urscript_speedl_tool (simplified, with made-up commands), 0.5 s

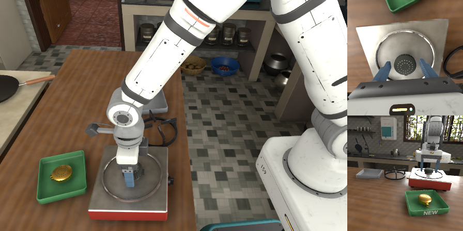R -85 556 405, 0 100 1, -1 -1 100, 76. Base. Camera 642, 4 66 75, 100 -5 0

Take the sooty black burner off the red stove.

speedl(in_tool([-0.001, 0.000, 0.005, 0.00, 0.00, 0.02]), a=5)
rq_move(171)
set_base([0.000, 0.000, 0.000])
